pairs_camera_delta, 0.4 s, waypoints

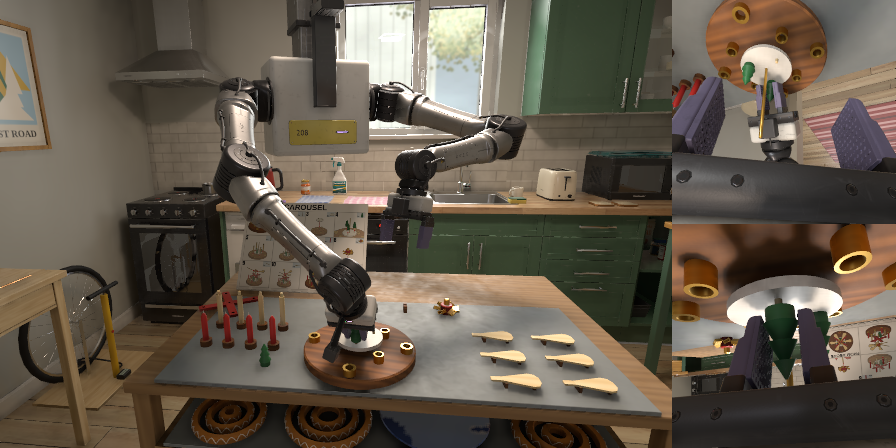R 44 225 830, 16 67 73, -97 -4 25, 24. L 159 36 906, -14 99 6, 73 15 -66, 90. Base. Camera 1360, -1 -97 -23

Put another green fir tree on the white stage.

R: position x=+1 y=+8 z=+2 grip=-9 | L: position x=+0 y=+0 z=+0
